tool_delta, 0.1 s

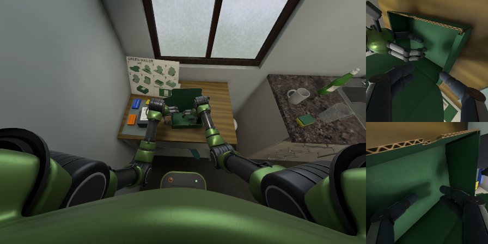R 33 831 479, -60 79 13, -77 -61 16, 44, tips 0 -28 144, 12 33 146, -12 33 147. L -70 746 471, 56 72 40, -78 63 -4, 50, tips 0 34 145, 12 -34 147, -12 -33 147. Base. Camera 864, 0 88 47, 100 0 0

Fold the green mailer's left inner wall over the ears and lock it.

R501498505500500500508t500491502i500500500m500500500 L494486502526523486500t500500500i500501500m500500500 B500500500
